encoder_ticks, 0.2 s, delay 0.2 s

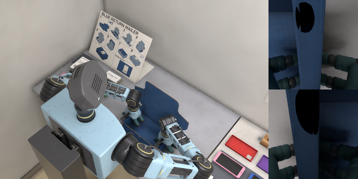R joints 50 41 -84 104 54 -80 -23, 387 -151 -2, 0 -6 -100, 3 100 -6, 3, tips 19 -8 107, 19 11 107, -19 11 107, -19 -8 106. L joints 48 29 -81 97 51 -85 -24, 394 90 -1, 0 5 -100, 3 100 5, 4, tips 18 6 105, 19 -14 105, -19 -14 105, -19 6 104. Torso joints 802. Base. Camera -309 -546 1410, 48 43 -77, 66 -75 0
2617,2519,1091,3230,2667,1134,1783,3,19,-8,107,19,11,107,-19,11,107,-19,-8,106,2597,2379,1124,3152,2634,1079,1773,4,18,6,105,19,-14,105,-19,-14,105,-19,6,104,802,0,0,2048

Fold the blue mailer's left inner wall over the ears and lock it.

2615,2510,1086,3213,2665,1137,1779,0,19,1,100,19,-5,94,-19,-4,94,-19,5,95,2592,2359,1114,3124,2622,1088,1775,1,18,5,106,19,-13,106,-19,-13,106,-19,3,105,800,0,0,2048
